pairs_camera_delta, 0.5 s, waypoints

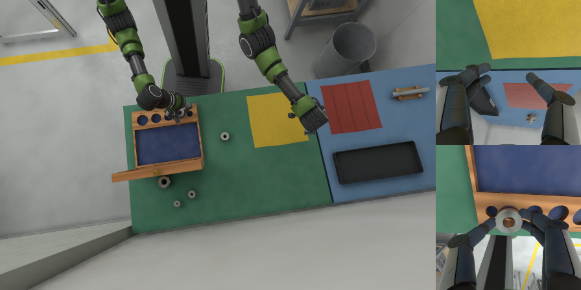R -172 -147 1081, 1 19 98, -96 28 -4, 37, tips 0 -28 145, 12 25 147, -12 27 147. L 397 -95 1054, 28 28 92, 6 -96 27, 60, tips 0 39 146, 12 -38 147, -12 -38 147. Base. Camera 1111, 0 -20 -98

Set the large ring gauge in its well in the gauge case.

R: position x=-119 y=+10 z=+11 rotation rx=-0.5 ry=+0.9 rz=+7.4 grip=-15 thumb thumb_x=+0 thumb_y=+18 thumb_z=-5 index index_x=+0 index_y=-14 index_z=-4 middle middle_x=+0 middle_y=-15 middle_z=-4 | L: position x=+0 y=+0 z=+0 grip=+1 thumb thumb_x=+0 thumb_y=+0 thumb_z=-1 index index_x=+0 index_y=-1 index_z=-1 middle middle_x=+0 middle_y=-1 middle_z=-1
